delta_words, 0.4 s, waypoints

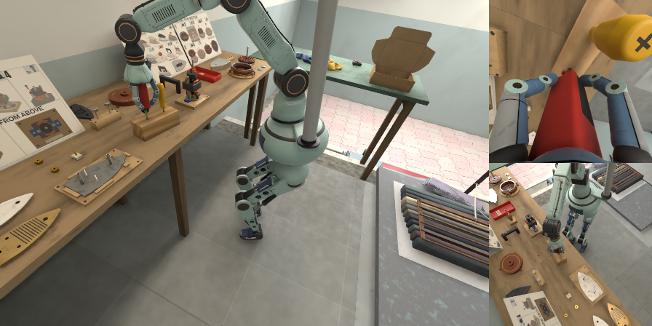R -342 448 815, 0 100 0, 82 0 -57, 39, tips 0 -31 146, 21 12 146, -23 15 146. Base. Camera 1412, 7 66 75, 99 -10 0

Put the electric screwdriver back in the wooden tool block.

R down 7 tipaway 0 close 15t500525489i469483480m532481480 B500500500
